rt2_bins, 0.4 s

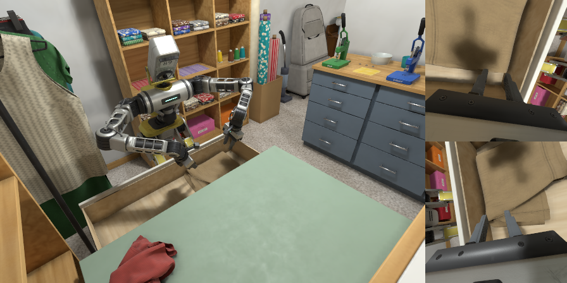R 416 -87 748, -24 50 -83, 96 1 -27, 36. L 415 151 750, -27 -18 -95, -96 -2 27, 36. Base. Camera 1253 -518 1523, -68 46 -57, 60 80 -7

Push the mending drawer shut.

0 131 126 136 126 124 128 171 128 126 135 128 125 128 172 128 128 128
